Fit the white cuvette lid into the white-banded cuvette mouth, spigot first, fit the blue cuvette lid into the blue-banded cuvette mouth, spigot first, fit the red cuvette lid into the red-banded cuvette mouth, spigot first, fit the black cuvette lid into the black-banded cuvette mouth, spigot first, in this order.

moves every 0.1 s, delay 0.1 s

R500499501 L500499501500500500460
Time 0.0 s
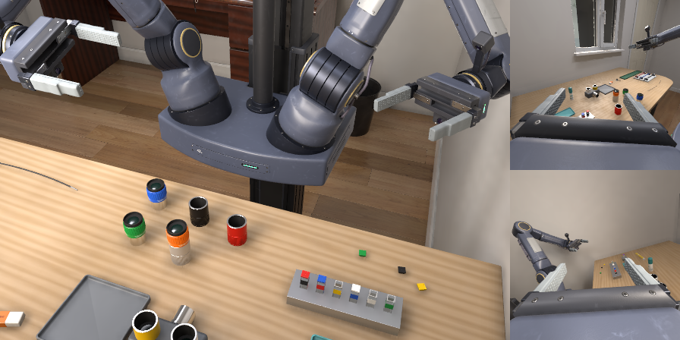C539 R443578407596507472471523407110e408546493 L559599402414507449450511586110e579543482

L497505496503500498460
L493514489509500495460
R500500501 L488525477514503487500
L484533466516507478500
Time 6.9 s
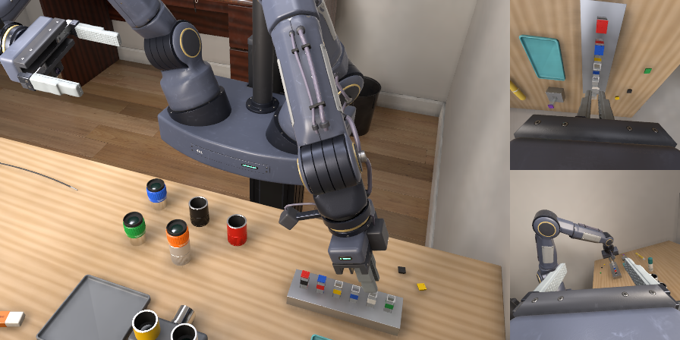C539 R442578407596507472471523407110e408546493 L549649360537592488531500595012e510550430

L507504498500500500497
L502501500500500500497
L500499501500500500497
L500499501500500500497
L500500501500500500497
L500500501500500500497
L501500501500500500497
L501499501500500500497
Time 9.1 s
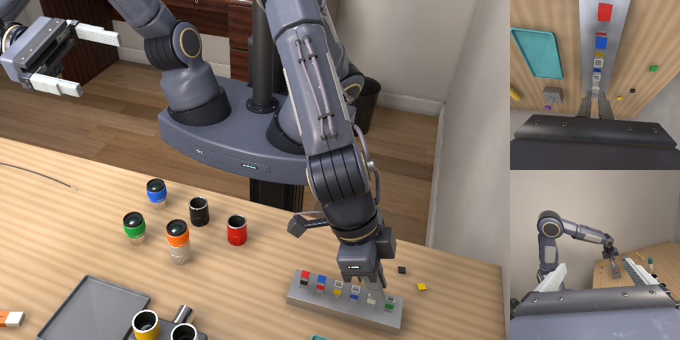C539 R442578407596507472471523407110e408546493 L551652359537592488531500595012e511552427

L500500501500500500510
L501500501500500500505
hold
hold
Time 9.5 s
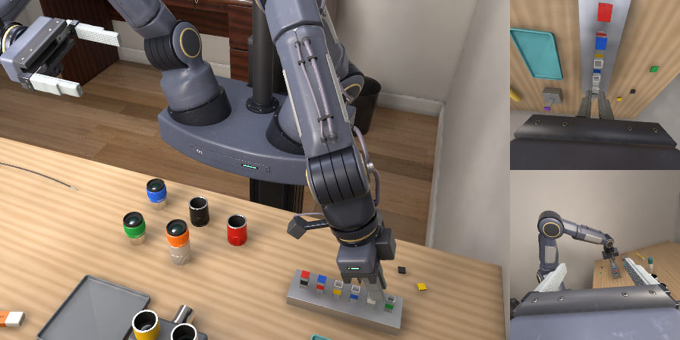C539 R442578407596507472471523407110e408546493 L551652359537592488531500595014e511552427

hold
hold
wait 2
L500495501
L498490501
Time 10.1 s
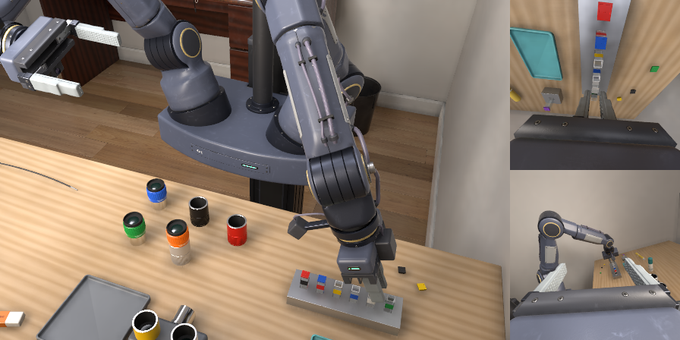C539 R442578407596507472471523407110e408546493 L551653359537592488531500595017e511552427

L487489505
L475493509500499501500
L462497514
L458500515
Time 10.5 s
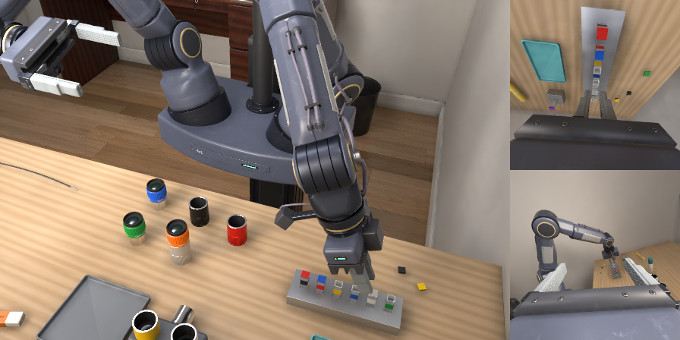C539 R442578407596507472472523407110e408546493 L544649361536592488531500595017e509551431

L465504514
L477506509
L490507505
L496506502
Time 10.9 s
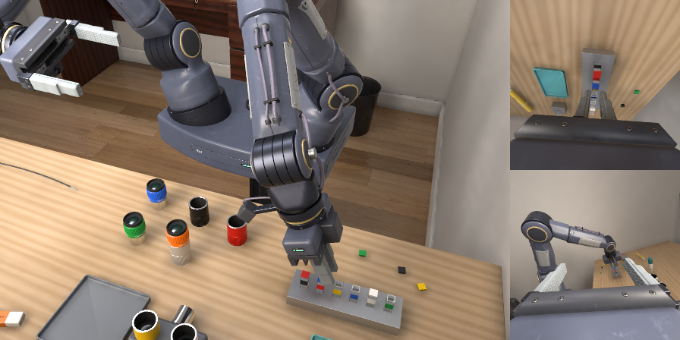C539 R442578407596507472472523407110e408546493 L531651365537592488530500595017e502551436

L500504501500500501500
hold
hold
hold
